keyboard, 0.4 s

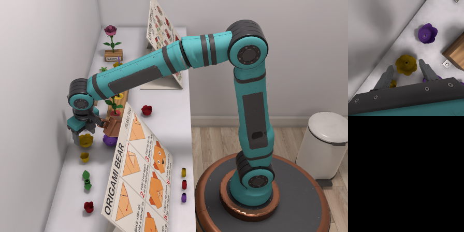R -333 1002 988, -14 99 11, 60 0 80, 67. Base. Camera 1048, 0 67 74, 100 0 0

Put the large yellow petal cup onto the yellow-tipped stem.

> f11
